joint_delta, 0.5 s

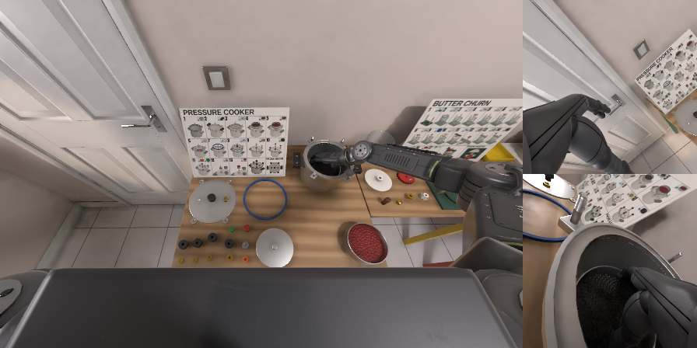R joints 66 52 -102 76 111 -29 -42, 529 -273 62, -9 -2 -100, 66 75 -7, 81, tips 2 -7 101, 19 109 91, 2 111 91, -11 110 88, -26 106 69. L joints 55 132 -30 118 124 -68 4, 304 442 544, 0 0 -100, -100 0 0, 81, tips 13 11 103, 20 -89 104, 5 -90 105, -9 -33 56, -18 -32 51. Torso joints 888. Base. Head 0 58. Camera 122 0 694, 53 0 -85, 0 -100 0

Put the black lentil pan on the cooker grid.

R488485492475528515468500t511457464i505508492m499511491r494520476l500500500 L502500498501500501499500t500500500i500500500m500500500r500500500l500500500 B500500500
